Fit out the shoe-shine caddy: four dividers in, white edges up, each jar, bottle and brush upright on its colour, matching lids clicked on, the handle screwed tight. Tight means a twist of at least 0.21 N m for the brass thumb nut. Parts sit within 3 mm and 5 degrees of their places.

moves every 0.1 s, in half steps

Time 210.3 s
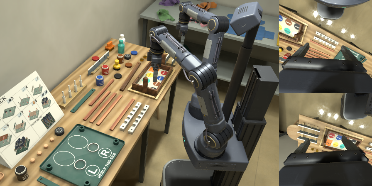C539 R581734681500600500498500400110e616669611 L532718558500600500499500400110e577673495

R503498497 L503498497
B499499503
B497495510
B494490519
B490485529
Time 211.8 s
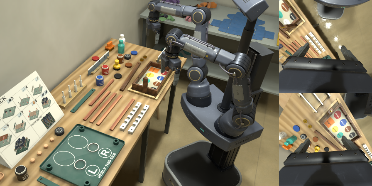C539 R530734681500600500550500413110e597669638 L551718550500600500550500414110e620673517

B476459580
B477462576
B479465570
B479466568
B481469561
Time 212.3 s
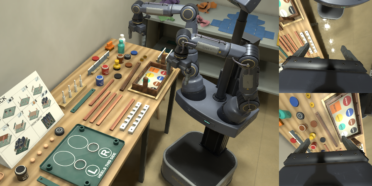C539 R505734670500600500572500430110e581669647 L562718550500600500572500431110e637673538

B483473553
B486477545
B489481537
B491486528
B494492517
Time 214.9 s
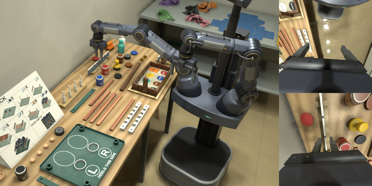C539 R443777685501600500592499460028e516710658 L567718552500600500582500442110e645672553

hold
hold
hold
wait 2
R506496500
hold
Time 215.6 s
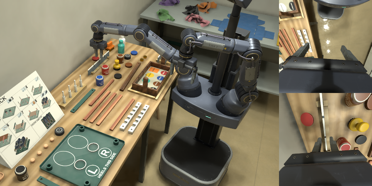C539 R443776685500600500591500460028e516710658 L567718552500600500582500442110e645673553

hold
hold
R502514501
R500532500
R500540500
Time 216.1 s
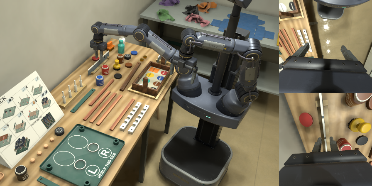C539 R443780685500600500591500460028e515711658 L567718552500600500582500442110e645673553

R500538500502500501472
R502526501
R503512500
hold
hold
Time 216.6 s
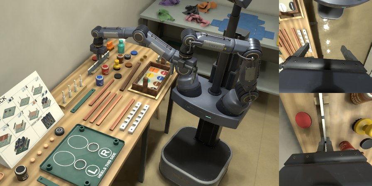C539 R442786685500600500591500460006e515712658 L567718552500600500582500442110e645672553

hold
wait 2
R503474500
R506446500
R521414494
R541398485
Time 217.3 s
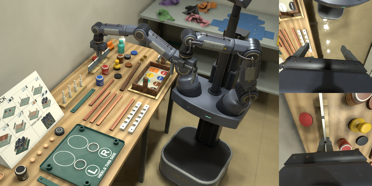C539 R444776685500600501591500460005e517707657 L567718552500600500582500442110e645673553

R572410474
R598438465498500499500
R613468460
R617490455
R618506456
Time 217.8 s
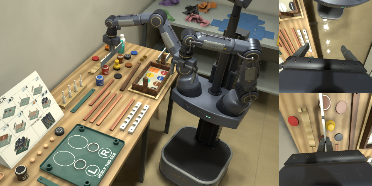C539 R466762676500600500591501460005e541681652 L567718552500600500582500442110e644673553

R618514456
R618518456
R620520455498498499500
R618518456
R621518456
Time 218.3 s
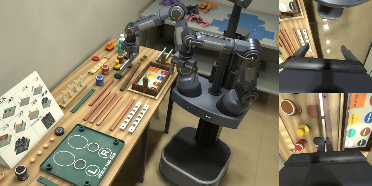C539 R501767663500600500592500460005e568670650 L567718552500600500582500442110e644673553

R620520455
R620520455e598490489
R617518458e600496485
R610516460e595502487
R588512467
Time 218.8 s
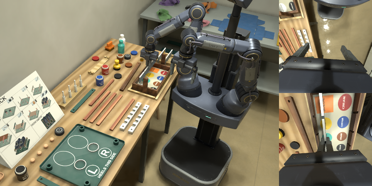C539 R532773651500600500592500460005e595668648 L567718552500600500582500442110e644673553

R565508476
R534504487
hold
R502500501
hold
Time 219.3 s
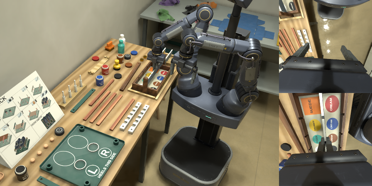C539 R540774648500600500592500460005e603669647 L567718552500600500582500442110e644673553

R502500501
hold
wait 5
R500500500
hold
hold
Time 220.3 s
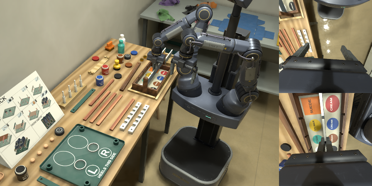C539 R540775648500600500592499460005e602669647 L567718552500600500582500442110e644673553

hold
R503504503502500501500
R503510503
R503512500
R503508500500502500500
R502504501
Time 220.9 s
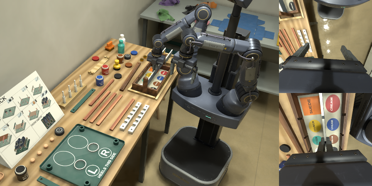C539 R540777648500600500592500460005e601668647 L567718552500600500582500442110e644673553

hold
hold
hold
R503514500
R503528500
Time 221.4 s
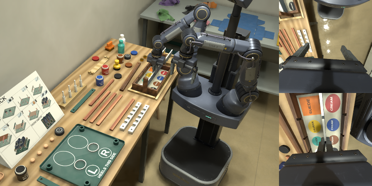C539 R540780648500600500591500460005e599668647 L567718552500600500582500442110e644673553

R502530501
R502524501
R503520500
R503514500
R502506501
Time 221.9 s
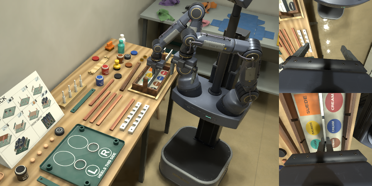C539 R540785648500600500591500459005e592667648 L567718552500600500582500442110e644673553

hold
hold
R502498501
hold
hold
hold
R503500500500500500519
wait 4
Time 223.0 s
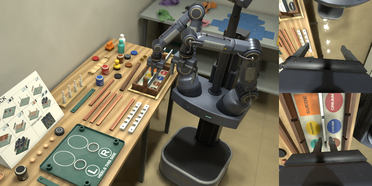C539 R540785648500600500591500459024e592667648 L567718552500600500582500442110e644673553

hold
R502496501
R501478508
R500456518499500502504
R496450554
R492458596
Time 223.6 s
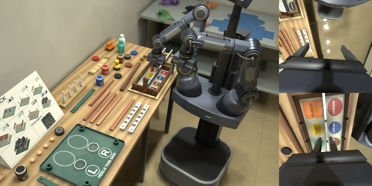C539 R540778654499600500591501459024e599668647 L567718551500600500582500442110e644673553

R496470622501500498500
R502482633
R518486633
R539488630e465498504
R563488617e479498503
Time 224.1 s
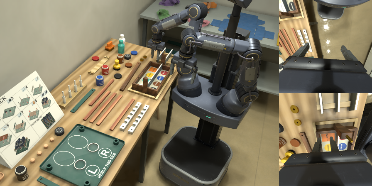C539 R543773688500600499591500460028e593668649 L567718552500600500582500442110e644673553

R584488605e493500505
R597492593
R600502583
R582520561
R550536537
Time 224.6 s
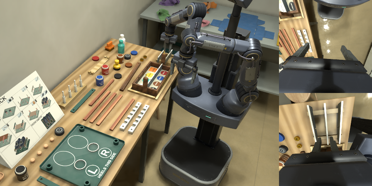C539 R566773711499600499591501459028e593669653 L567718552500600500582500442110e644673553

R521528518
R508512506
R504502501
hold
hold
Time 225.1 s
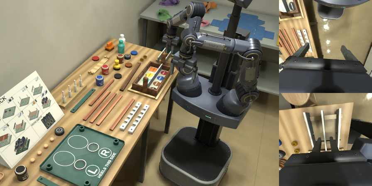C539 R569777713500600500591500459028e592669657 L567718552500600500582500442110e644673553

R500512500
R500528500
R497538500
R497538500500500500472
R500528500
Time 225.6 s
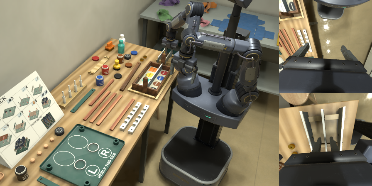C539 R568784713500600500591500460028e592671662 L567718552500600500582500442110e644673553

R501514498
R501506498
hold
hold
hold
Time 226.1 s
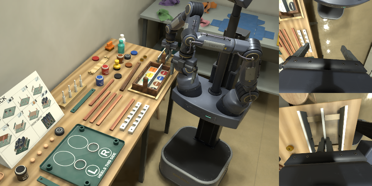C539 R568787713500600500591500459005e592672664 L567718552500600500582500442110e644673553

hold
hold
R503472500e491490477
R504446495e492484454
R515440476500506500500e522484443
R528444458500512500500e563490438
